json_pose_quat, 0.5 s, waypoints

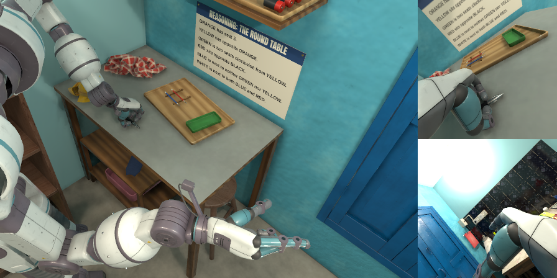R 661 -351 451, 98 19 -9, 20 -93 29, 83, tips 21 -14 152, 22 125 154, 8 54 93. L 337 493 0, 0 1 -100, -81 -59 0, 6, tips 24 -39 133, 27 -75 136, 8 -54 93. Base. Camera 368 -681 1110, 20 67 -72, 98 -20 8
{"right": {"position": [0.661, -0.351, 0.451], "rotation": [0.036, 0.715, 0.177, 0.675], "gripper": 0.083, "thumb": [0.021, -0.014, 0.152], "index": [0.022, 0.125, 0.154], "middle": [0.008, 0.054, 0.093]}, "left": {"position": [0.337, 0.493, 0.000], "rotation": [0.003, -0.891, 0.454, 0.001], "gripper": 0.006, "thumb": [0.024, -0.039, 0.133], "index": [0.027, -0.075, 0.136], "middle": [0.008, -0.054, 0.093]}, "base": [0.000, 0.000, 0.000]}

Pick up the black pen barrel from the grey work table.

{"right": {"index": [0.022, 0.130, 0.153]}, "left": {"gripper": 0.000, "thumb": [0.024, -0.041, 0.133], "index": [0.028, -0.070, 0.135], "middle": [0.009, -0.054, 0.093]}}
